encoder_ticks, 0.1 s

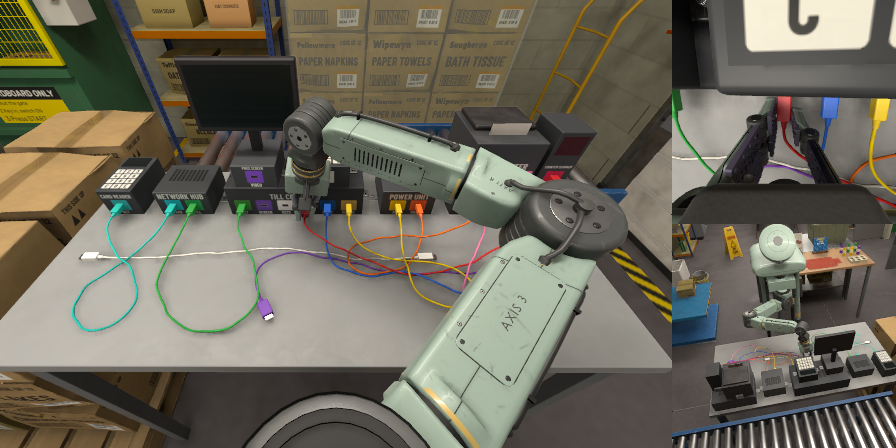R joints 52 100 -82 112 94 -80 62, 733 72 48, 25 13 -96, 1 -99 -13, 16. Torso joints 614. Base. Head 0 45. Camera 235 0 497, 71 0 -71, 0 -100 0
2642,3188,1119,3325,3113,1136,2757,16,614,0,0,2048,2048,2560

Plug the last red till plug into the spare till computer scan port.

2636,3181,1113,3309,3085,1154,2753,0,614,0,0,2048,2048,2560
